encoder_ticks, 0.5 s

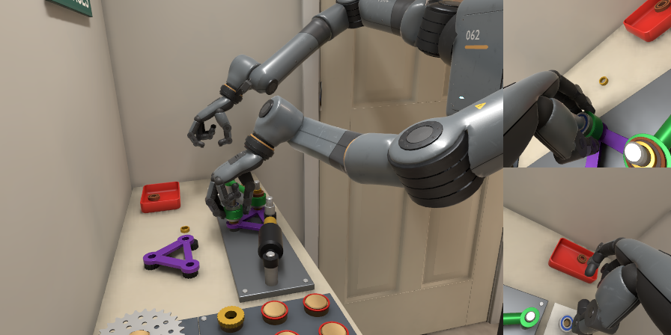R joints 93 93 -117 107 72 -25 53, 609 -394 140, 1 13 -99, 100 -7 0, 20, tips 17 21 108, 26 72 109, 6 44 75, -13 41 66. L joints 60 3 -71 74 18 -86 86, 576 -159 59, 2 3 -100, -99 -10 -2, 32, tips 11 -19 123, 25 -66 124, 6 -69 124, -14 -43 56. Torso joints 662. Base. Camera 602 583 395, -10 -95 -31, -99 12 -5
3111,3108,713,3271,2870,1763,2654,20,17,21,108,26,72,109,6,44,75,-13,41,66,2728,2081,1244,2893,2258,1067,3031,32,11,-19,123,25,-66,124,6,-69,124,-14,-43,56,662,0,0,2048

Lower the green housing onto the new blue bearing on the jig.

3103,2928,757,3234,2779,1729,2804,14,17,25,107,26,66,108,6,44,75,-13,41,66,2739,2142,1301,3019,2277,1007,2967,41,11,-14,123,26,-72,124,6,-74,124,-13,-42,57,661,0,0,2048
